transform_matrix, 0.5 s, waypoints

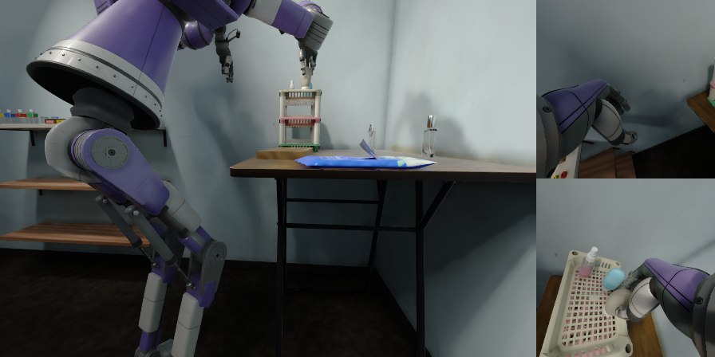R 650 -131 1096, -1 -1 -100, 100 2 -1, 26, tips 15 24 124, 24 65 126, 6 65 125, -10 43 55. L 525 228 1101, 0 0 -100, -82 -57 0, 43, tips 15 -18 124, 24 -75 125, 6 -76 125, -10 -40 66. Base. Camera -369 -665 806, 80 58 -16, 59 -81 0
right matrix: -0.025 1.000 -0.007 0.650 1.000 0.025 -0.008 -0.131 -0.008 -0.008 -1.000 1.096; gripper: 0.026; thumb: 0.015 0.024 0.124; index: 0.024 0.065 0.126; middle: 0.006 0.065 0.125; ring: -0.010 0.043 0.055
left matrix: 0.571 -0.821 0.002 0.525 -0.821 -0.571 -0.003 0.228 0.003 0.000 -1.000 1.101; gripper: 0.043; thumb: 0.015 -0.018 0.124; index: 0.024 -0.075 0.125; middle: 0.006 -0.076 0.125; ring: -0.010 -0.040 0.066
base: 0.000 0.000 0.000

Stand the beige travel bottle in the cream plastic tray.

right matrix: -0.259 0.966 -0.006 0.654 0.966 0.259 -0.003 -0.059 -0.001 -0.007 -1.000 1.074; gripper: 0.012; thumb: 0.017 0.037 0.121; index: 0.023 0.057 0.124; middle: 0.006 0.061 0.124; ring: -0.010 0.042 0.056
left matrix: 0.571 -0.821 0.002 0.525 -0.821 -0.571 -0.004 0.228 0.004 0.001 -1.000 1.102; thumb: 0.015 -0.017 0.124
